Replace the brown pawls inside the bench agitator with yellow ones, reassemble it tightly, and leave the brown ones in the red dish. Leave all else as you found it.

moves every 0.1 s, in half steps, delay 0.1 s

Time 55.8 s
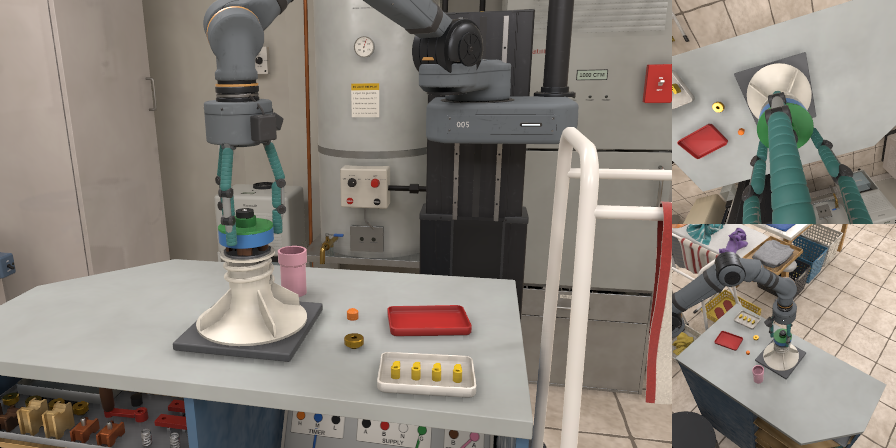C516 R463569475500600499403499477084e503465506

R500440500
R498440506
R495444516
R487460536501502498500
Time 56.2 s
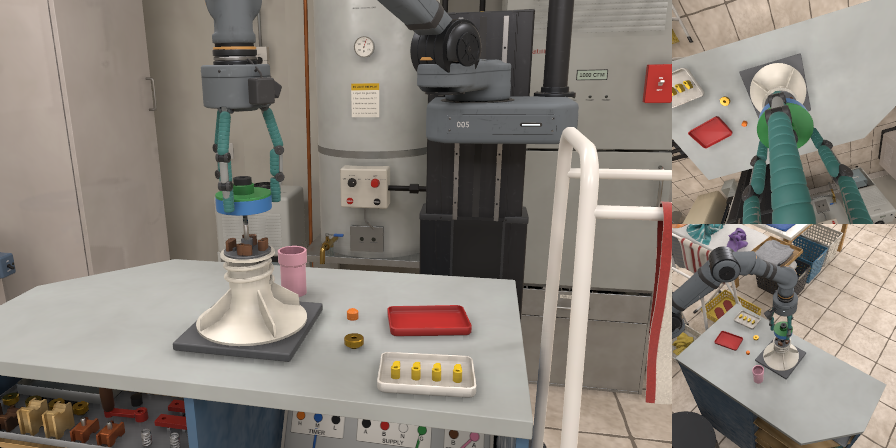C516 R462556475499600499403499476084e506460509

R479480558
R474498574
R470504581
R471512580e485494537
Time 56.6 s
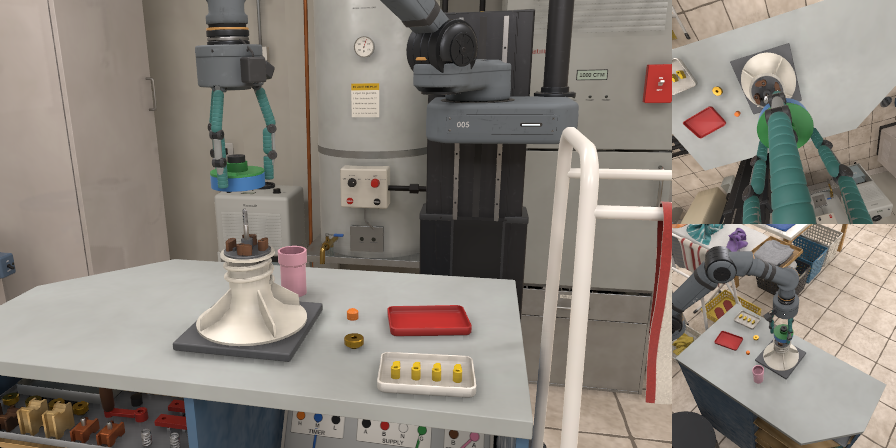C516 R457551489500600500403500477084e503455519

R471524577
R476538568
R478548559502502501500
R482556550
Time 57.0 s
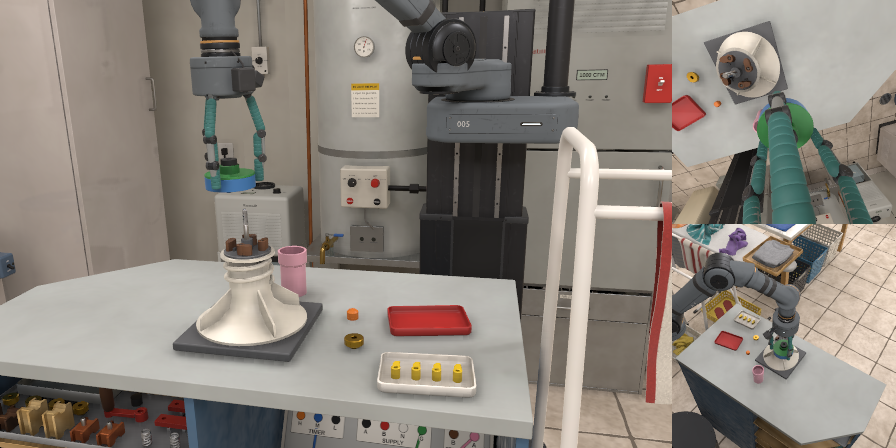C516 R451558505500600500403500477084e498456526

R487560538
R489560532
R490560528
R490558525
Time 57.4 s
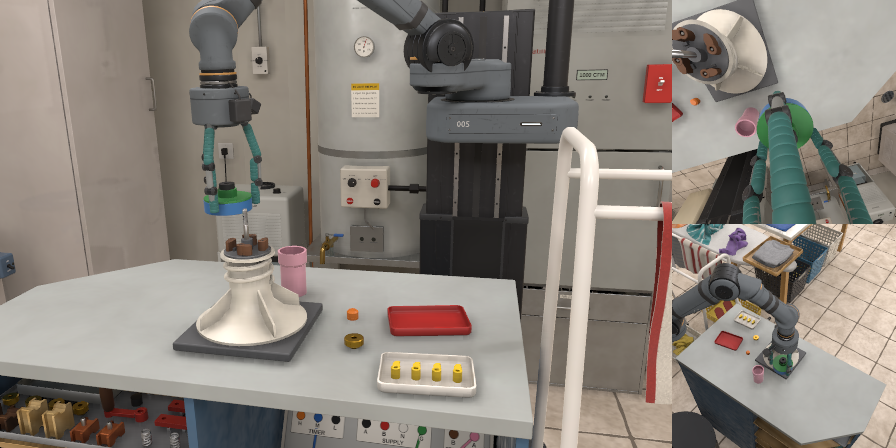C516 R449569513500600500402500478084e493460528

R491558526500502500500
R493560525
R490560525
R491558524
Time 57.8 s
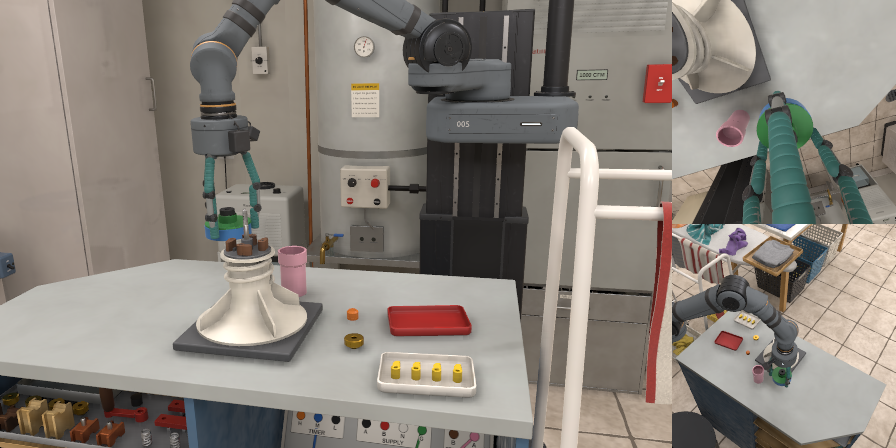C516 R446585519501600500402501479084e485470531

R492558522
R495560516
R494560511
R497558507
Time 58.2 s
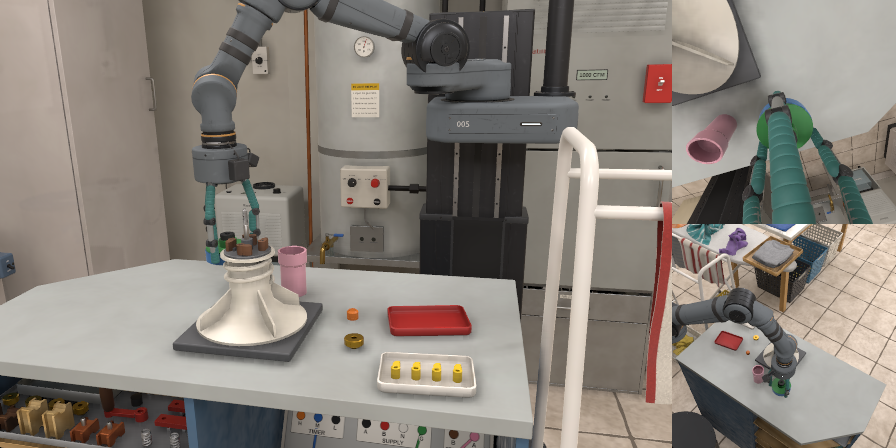C516 R445596523501600500402501479084e481477532

R498554506
R500542503
R500530500
R500516500
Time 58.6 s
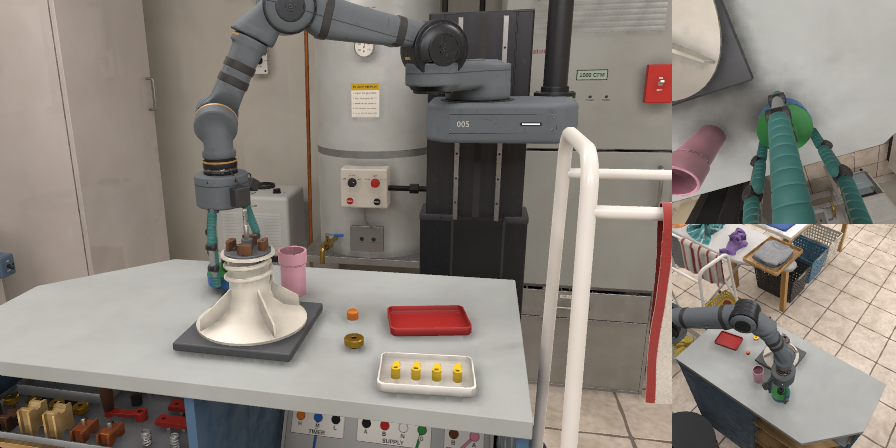C516 R444608524500600500402500479084e477486532

R500506500
hold
hold
R500502500500502500518
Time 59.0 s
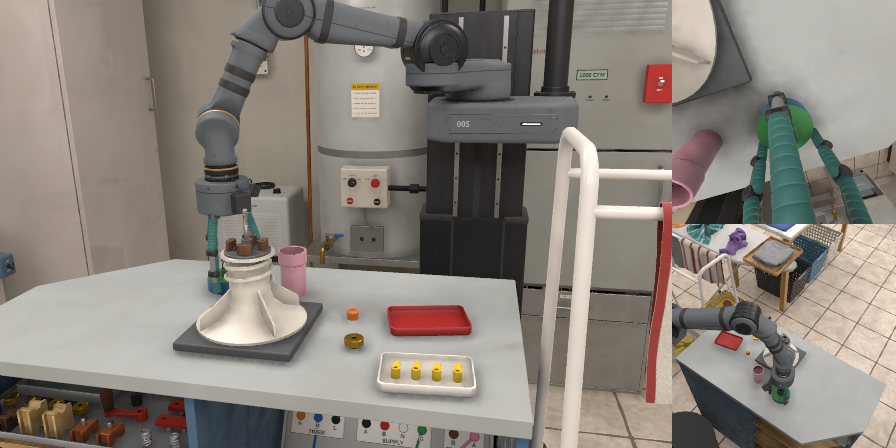C516 R444610524500600500402500479084e477488532

hold
hold
hold
hold
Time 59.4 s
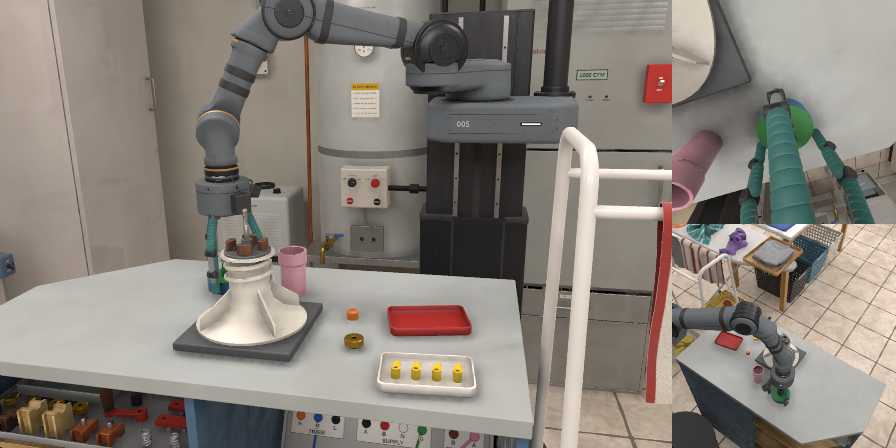C516 R444610524500600500402500480097e477488532

hold
R500490500
R500474500
R502454501
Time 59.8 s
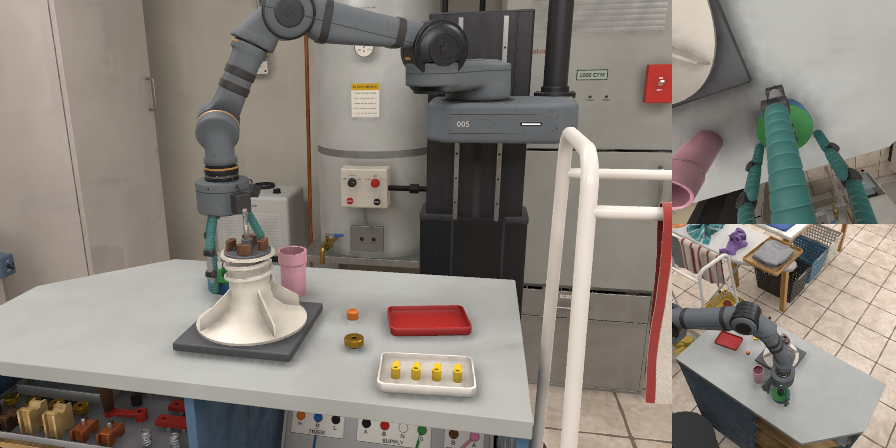C516 R444610524500600500402500480102e477487532

R502436501
R500444500
R500474500
R500496500
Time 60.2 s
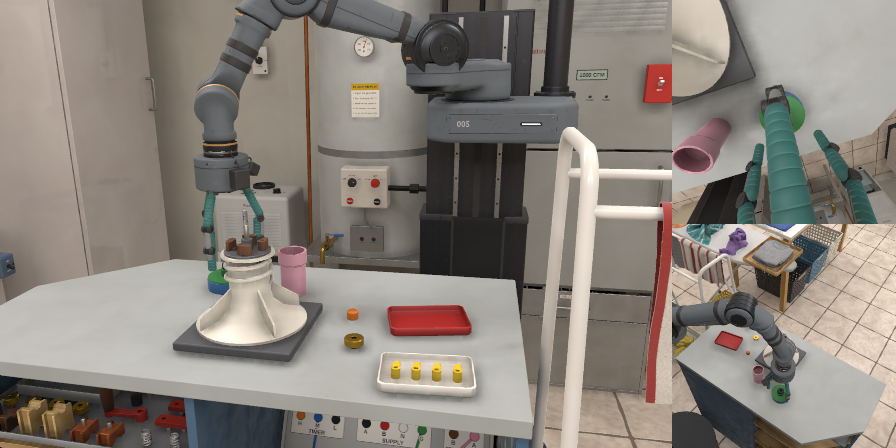C516 R444598524499600499402499480102e480478533

hold
hold
R501468496500500500460
R502434491500500500460
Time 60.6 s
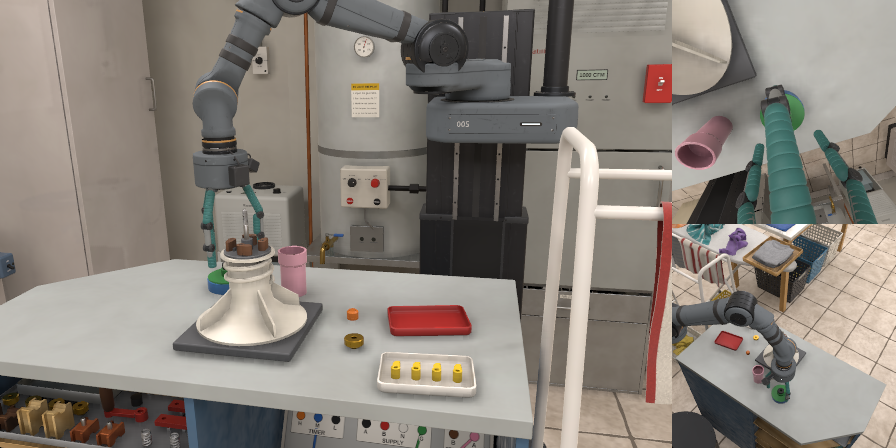C516 R445597524500600500402500480102e481475533

R508414481501500498460
R514406470501504498460
R517402457500506500460
R519408448501506498460
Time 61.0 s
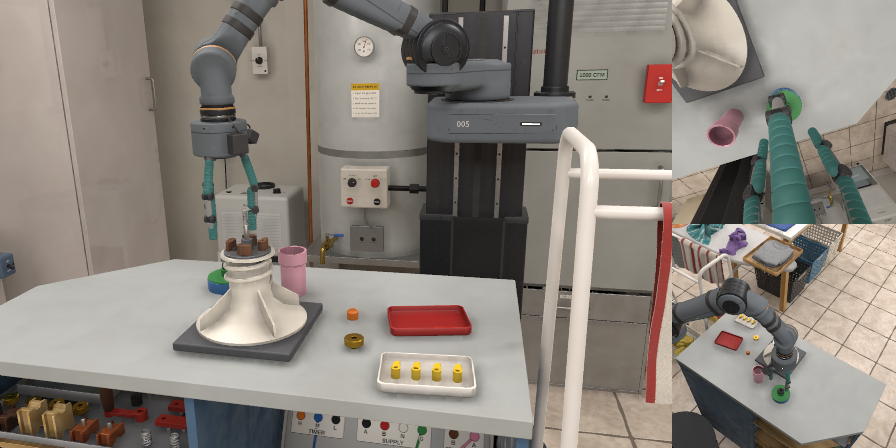C516 R446580520499600500402499481078e487465532

R523416444501506498460
R524424442501506498460
R528438437500506497468
R531452433498508499500
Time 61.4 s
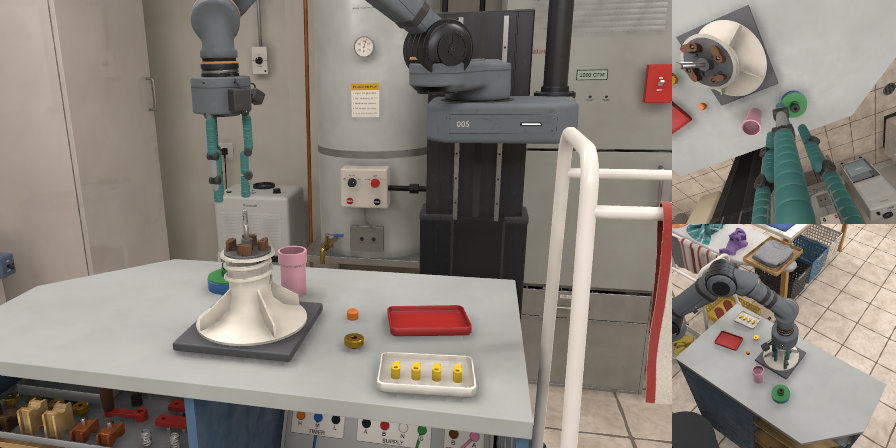C516 R450561509499600500401499485042e497456527

R536468424500508500500
R544478414500506500500
R548490410501506498500
R549496408500506500500
